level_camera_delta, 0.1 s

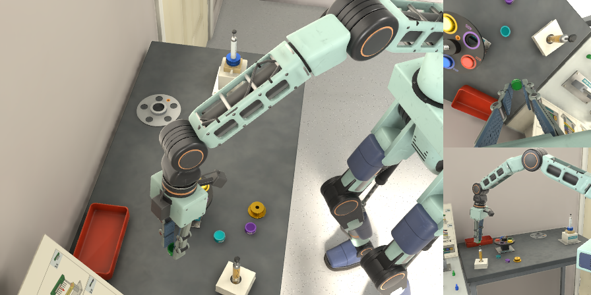R -89 998 572, -11 99 -9, 66 0 -75, 24. Camera 1105, 1 77 64, 100 -1 0

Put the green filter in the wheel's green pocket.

R502471548501487499495
